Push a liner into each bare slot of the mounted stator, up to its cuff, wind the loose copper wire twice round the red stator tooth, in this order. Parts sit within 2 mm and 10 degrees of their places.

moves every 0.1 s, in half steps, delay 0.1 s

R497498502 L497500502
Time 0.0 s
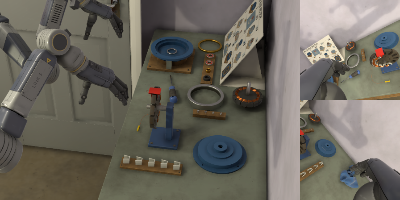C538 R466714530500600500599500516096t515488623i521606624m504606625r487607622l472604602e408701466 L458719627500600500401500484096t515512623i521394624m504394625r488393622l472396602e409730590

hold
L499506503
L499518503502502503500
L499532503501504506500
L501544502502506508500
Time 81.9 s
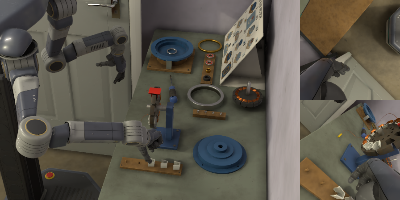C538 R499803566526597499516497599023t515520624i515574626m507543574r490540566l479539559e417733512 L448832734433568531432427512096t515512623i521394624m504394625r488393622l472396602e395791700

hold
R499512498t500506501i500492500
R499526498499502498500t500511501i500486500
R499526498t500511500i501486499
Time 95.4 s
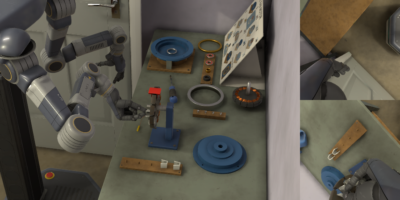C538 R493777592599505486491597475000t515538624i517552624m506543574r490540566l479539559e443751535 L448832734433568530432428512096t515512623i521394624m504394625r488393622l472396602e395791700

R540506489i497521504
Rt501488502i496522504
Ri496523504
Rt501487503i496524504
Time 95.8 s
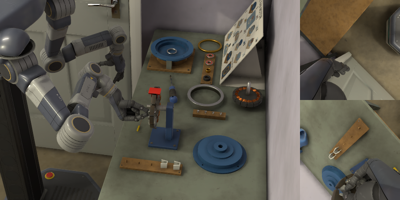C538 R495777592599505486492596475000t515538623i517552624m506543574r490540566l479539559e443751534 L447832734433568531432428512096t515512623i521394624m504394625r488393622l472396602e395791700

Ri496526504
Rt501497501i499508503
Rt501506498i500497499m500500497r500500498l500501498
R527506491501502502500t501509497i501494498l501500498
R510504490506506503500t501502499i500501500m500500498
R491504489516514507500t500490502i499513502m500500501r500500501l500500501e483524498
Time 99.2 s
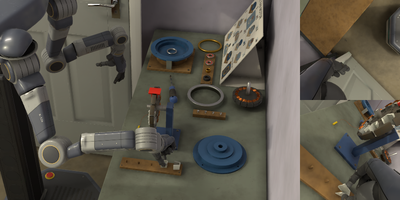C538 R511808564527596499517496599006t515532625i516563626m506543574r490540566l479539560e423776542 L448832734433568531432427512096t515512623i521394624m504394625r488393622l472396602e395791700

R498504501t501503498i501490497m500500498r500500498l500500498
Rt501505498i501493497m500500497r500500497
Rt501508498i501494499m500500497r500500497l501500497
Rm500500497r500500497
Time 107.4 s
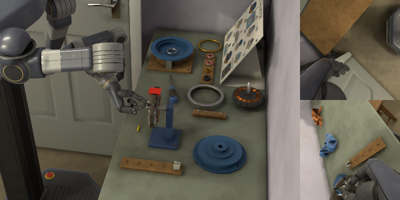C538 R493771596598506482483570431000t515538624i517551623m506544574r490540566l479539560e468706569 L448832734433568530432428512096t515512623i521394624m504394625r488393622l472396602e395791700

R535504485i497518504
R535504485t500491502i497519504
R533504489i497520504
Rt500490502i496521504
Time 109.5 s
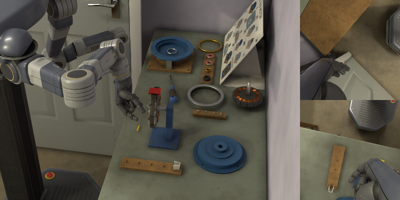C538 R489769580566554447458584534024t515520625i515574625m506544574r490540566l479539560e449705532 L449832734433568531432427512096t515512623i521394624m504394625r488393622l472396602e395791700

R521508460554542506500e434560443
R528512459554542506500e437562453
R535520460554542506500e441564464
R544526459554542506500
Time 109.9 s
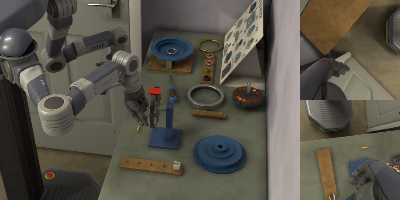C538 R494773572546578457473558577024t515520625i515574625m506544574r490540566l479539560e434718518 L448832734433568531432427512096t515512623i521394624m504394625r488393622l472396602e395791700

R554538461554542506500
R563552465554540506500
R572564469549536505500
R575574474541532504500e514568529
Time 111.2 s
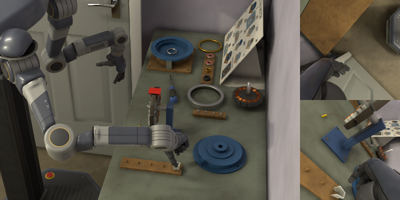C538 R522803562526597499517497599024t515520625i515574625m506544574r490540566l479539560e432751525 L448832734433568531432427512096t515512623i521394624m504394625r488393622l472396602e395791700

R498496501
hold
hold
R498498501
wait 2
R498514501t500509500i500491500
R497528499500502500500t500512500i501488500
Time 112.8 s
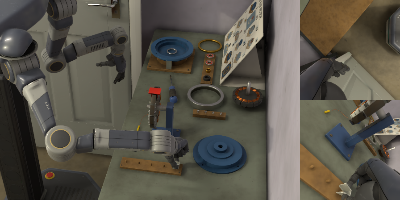C538 R522809562526597499518497598006t515532624i516562625m507544571r490540562l479539557e432753526 L448832734433568531432427512096t515512623i521394624m504394625r488393622l472396602e395791700

Rm500500497r500501498
hold
R498488501l500501499
R498474501
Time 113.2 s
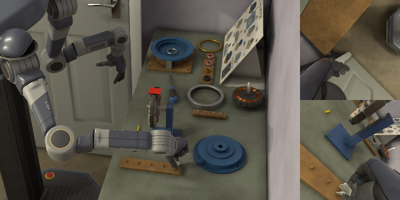C538 R522808562526597499518497598006t515532624i516562625m507544567r490541560l479539555e432753526 L449832734433568531432427512096t515512623i521394624m504394625r488393622l472396602e395791700

R497460499
R496452500e501474486
R481440504493494499500
R463430507487486501500
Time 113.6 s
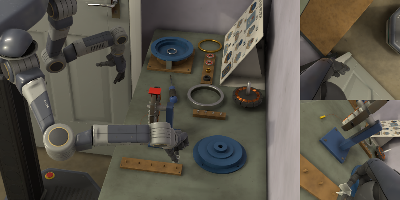C538 R521799562526596498517497598006t515532624i516562625m507544567r490541560l478540554e432750524 L448832734433568531432427512096t515512623i521394624m504394625r488393622l472396602e395791700

R443422516476476502500
R429418524467466503500e494430473
R425422533458458503500e508418482
R428432538454454503500e522418494
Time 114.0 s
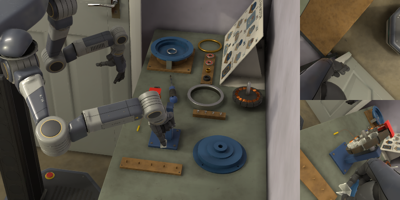C538 R508782565528595484496518598006t515532624i516562625m507544567r490541560l478540554e429738518 L448832734433568531432427512096t515512623i521394624m504394625r488393622l472396602e395791700

R435446543452452504500e537418509
R445456545449450503500e549422523
R452466545449450503500
R458474544449450503500
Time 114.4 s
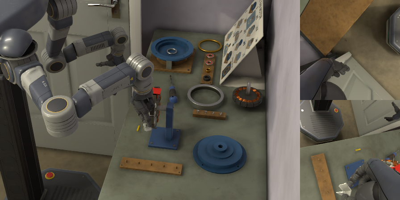C538 R495771573537584461463552577006t515532624i516562625m507544567r490541560l478540554e436721519 L448832734433568531432427512096t515512623i521394624m504394625r488393622l472396602e395791700

R464480541449450503500
R468484541452452504500
R472488541452452504500e560452574
R476492539451452502500e557454580
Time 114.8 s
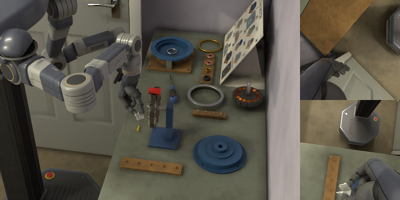C538 R489766582553568449440572534006t515532624i516562625m507544567r490541560l478540554e449709531 L449832734433568531432427512096t515512623i521394624m504394625r488393622l472396602e395791700

R479496540451452502500e550444593
R482500538451452502500e544454599
R485502534449452503500e541478597
R488504532451450502500e532480601
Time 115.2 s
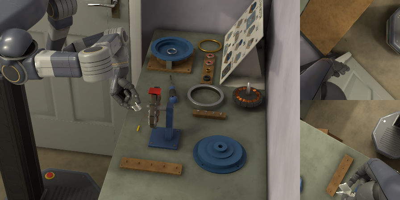C538 R485765591572548450436574481006t515532624i516562625m507544567r490541560l478540554e460698551 L448832734433568531432427512096t515512623i521394624m504394625r488393622l472396602e395791700

R493506532452450504500e523476602
R496506530452452504500e518490598
R499506526451452502500e515508588
R502508524451452502500e511514576
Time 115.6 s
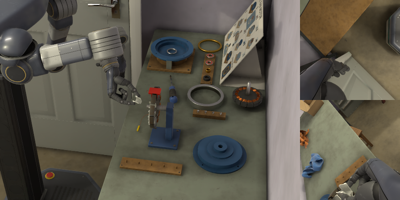C538 R485765598587533465451556433006t515532624i516562625m507544567r490541560l478540554e465694573 L449832734433568531432428512096t515512623i521394624m504394625r488393622l472396602e395791700

R506508519455456502500e506512563
R510508513463464503500e501508547
R513504507475474500500
R514502504485484502500
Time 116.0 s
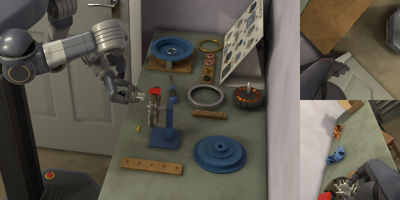C538 R488767603595526484476530408006t515532624i516562625m507544567r490541560l478540554e467697587 L449832734433568530432427512096t515512623i521394624m504394625r488393622l472396602e395791700

R507502501
R502500499
hold
hold
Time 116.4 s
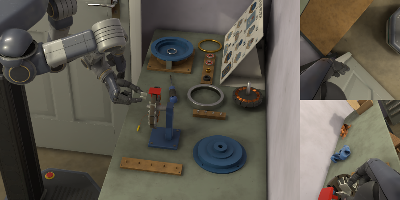C538 R490767604596526487480526405006t515532624i516562625m507544567r490541560l478540554e466697589 L449832734433568531432427512096t515512623i521394624m504394625r488393622l472396602e395791700

hold
hold
R496500497
hold
R496500497
R498500497
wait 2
R505500497499500498500t501507498i501494499m500500499r499501499l500501499
R513500495t501508498m500500498r500501498l500501498
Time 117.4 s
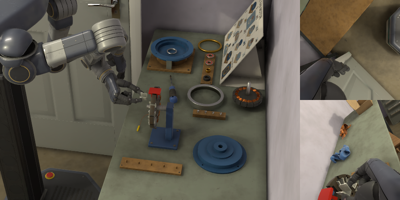C538 R490767603596526487480526405006t515532624i516562625m507544567r490541560l478540554e466697589 L449832734433568531432427512096t515512623i521394624m504394625r488393622l472396602e395791700

R515500494499500498500i501493498m500501497r500501498
R513498495r500501498l500500498
R510498494
R509498495
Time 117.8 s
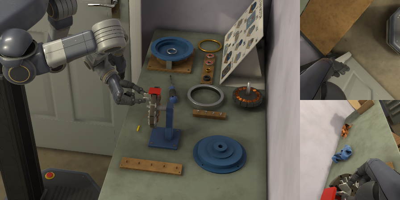C538 R493767603596525487480525405006t515533624i516562625m507545564r490542557l478541552e466697588 L449832734433568531432427512096t515512623i521394624m504394625r488393622l472396602e395791700

R509498495
R508498498
R505498497
R505498497
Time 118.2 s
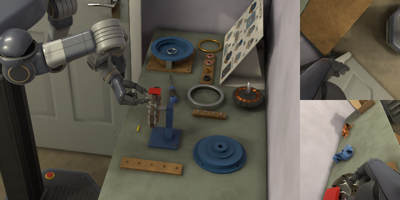C538 R495767602596525487480525405006t515533624i516561625m507545563r490543557l478541551e466696587 L448832734433568530432427512096t515512623i521394624m504394625r488393622l472396602e395791700

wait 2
Rt501506499i500495499m500500499
R501498497t500502500i500498500m500500499
R499498498498502497500t500499500i500501500m500500501
R495498498499502494500t500498500i500502500m500500501
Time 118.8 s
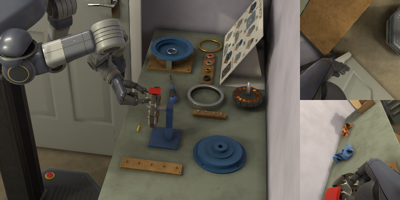C538 R496767602596525487480525405006t514532624i515562625m507545563r490543557l478541551e466696587 L448832734433568530432427512096t515512623i521394624m504394625r488393622l472396602e395791700

R487498501500504491500i500502500
R480498502498504488500
R479498503497504486500
R482498501499504487500t500499500m500500501r500500501l500500501
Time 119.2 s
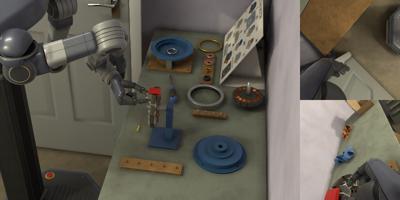C538 R494767602597519484479525405010t514530624i515564625m507545564r490543557l478541551e467699590 L449832734433568531432427512096t515512623i521394624m504394625r488393622l472396602e395791700

R490500499501504493500t501498500i500501500m500501503r500499502
Rm500499506r500498506l501498505
Rt501498500i500501500m500499504r500499504l501499503
Rm500497505
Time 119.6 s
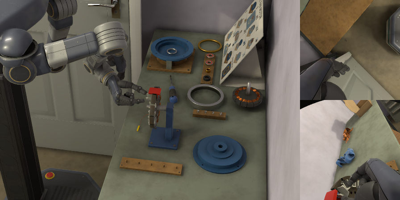C538 R492767602597513482479526406012t515529624i515565625m507545567r490541559l478540553e467701592 L449832734433568531432427512096t515512623i521394624m504394625r488393622l472396602e395791700

Rt500504500i500496500m499499506r500499505l501499504
hold
Rt500504500i500495500
Rt500504500i500495500l500500501
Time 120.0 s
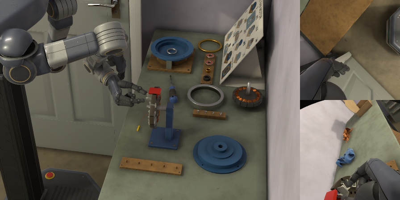C538 R492767602597513482479526406007t515531624i516563625m506543574r490540565l479539558e467701592 L449832734433568531432427512096t515512623i521394624m504394625r488393622l472396602e395791700

Rt500504500i501495500
R499498498t500504500
R503498496t500503499i501495499m500500499
R507500496t501512496i502487495m500500497r500500498l500501498
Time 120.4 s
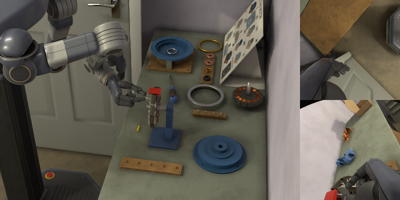C538 R492766602597513482479526406000t515535624i516557626m506543575r490540566l479539559e467701592 L449832734433568530432427512096t515512623i521394624m504394625r488393622l472396602e395791700

R510500497t500503499i500497499m500500499r500500499l500501500
R512500498t500505499i500494498m500500499r500501498l500500499
R516502496t501507498i501493497m500500497r500500497l500500498
Rt501507498i501492497
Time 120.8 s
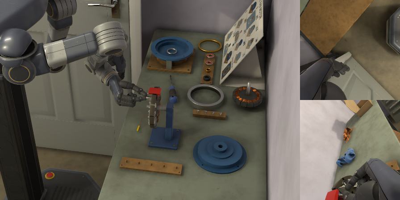C538 R493766602597513481479526406000t515538623i516555625m506543573r490540565l479539558e467701591 L448832734433568530432428512096t515512623i521394624m504394625r488393622l472396602e395791700

R511502496t501508497i502491496m500500497r500500497l501501498
Rt501510497i502490496m500500497r500500497l501501498
Ri502489496m500500497l501501498
Rt501512496i502487495m500500497r500500497l500500498
R513502495t501513495m500500497l500500498
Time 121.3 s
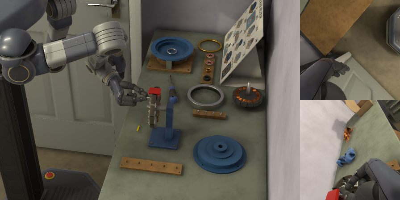C538 R494767602597513482479526406000t515538623i517555625m506544568r490540560l479540555e467701591 L448832734433568530432428512096t515512623i521394624m504394625r488393622l472396602e395791700

R515502494m500500497r500501498l500500498
R519502494t501511496i502488495l500501498e498492501
R524502493t501510497i502489496m500501498r500501499
R528502493r499501499
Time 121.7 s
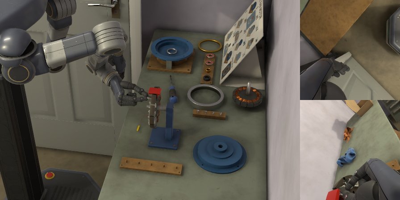C538 R494766602597513482479526406000t515538623i516555625m506544565r490541558l479541552e467700591 L448832734433568530432428512096t515512623i521394624m504394625r488393622l472396602e395791700

R532504491t501509497r499501499l500501499
R532504491i502490496
R532504491t500507498i501491497m500500499r500501499
hold
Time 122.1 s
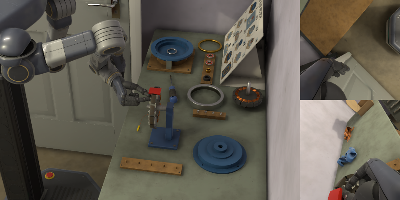C538 R496767601597513482479526406000t516538623i517555625m506545563r490542557l478542551e467700591 L448832734433568530432428512096t515512623i521394624m504394625r488393622l472396602e395791700

Rt501508497i502490496r500501499
R532504491
Rt501507498i502491497
Rt501511497i502489496
Rt502517494i503483493
R530502492
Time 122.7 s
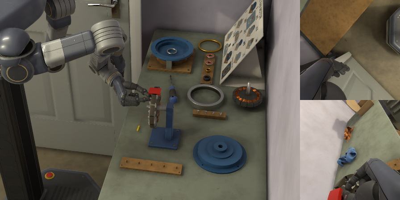C538 R496767601597513482479526406000t516538623i517555625m506545563r490543556l478542551e467700590 L448832734433568530432428512096t515512623i521394624m504394625r488393622l472396602e395791700

R519500494501502502500t500511496i501489495m500500502r500499502l501499502
R504496495500502504500t497500499i497499498m500499506r500498507l501497504
R481496499502500508500t497492501i497508500m500499511r500498506l500499505
R456500504501500511500t499490501i498510501l500499504
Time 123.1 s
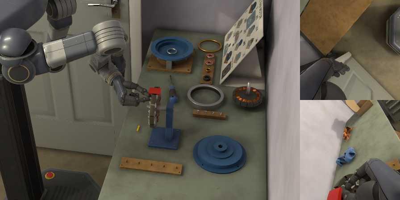C538 R496767602597516481478526406000t516538623i517555624m506544567r490541560l479540554e467700590 L449832734433568530432427512096t515512623i521394624m504394625r488393622l472396602e396791700

R447496507500500509500t499492501i498509501r500500502e499496510
R454496508502500508500i499503500r500500502l500500502e494488517
R474498503i499500500r500500502l500500502e495488512
R491500500r500500502
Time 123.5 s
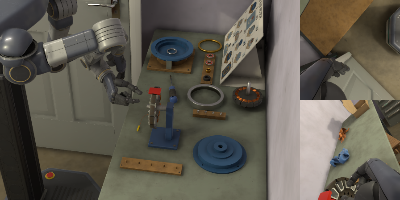C538 R487767603596523482476526406010t515529624i515564625m506544574r490541564l478540557e467698592 L448832734433568530432428512096t515512623i521394624m504394625r488393622l472396602e395791700

Rr500500502
Rl501500501
hold
Rt500496501i499506501
Rt500484503i499520503
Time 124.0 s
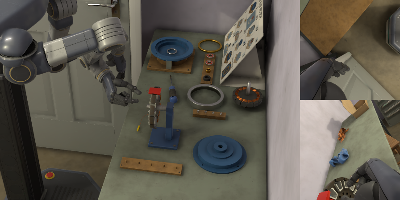C538 R487767603596523482476526406011t515529624i515564625m506544574r490541566l479540559e466698592 L449832734433568531432427512096t515512623i521394624m504394625r488393622l472396602e395791700

Rt500470501i500532500
Rt500466498i501532497l500499500
Rt500475496i501521496
hold
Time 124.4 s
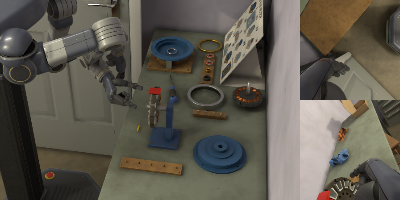C538 R487767603596523482476526406055t515501626i515596626m506544574r490541566l479540559e466698592 L449832734433568531432427512096t515512623i521394624m504394625r488393622l472396602e395791700

hold
hold
R475504505510504497500t501509501i500496501e495498516
R456512511523510492500t501516501i500489501e494496526
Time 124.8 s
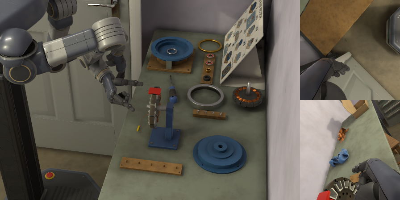C538 R487767603596523482476526406072t515488623i515605624m506544574r490540566l479539559e466698592 L449832734433568530432427512096t515512623i521394624m504394625r488393622l472396602e395791700

R452520516543522483500t500515498i500488501e501508511
R457528517562534476500t500512492i500487495e508518486
R467532519574544472500t501513483i500487487e509520472
R476532518576550471500i501487483e509516463
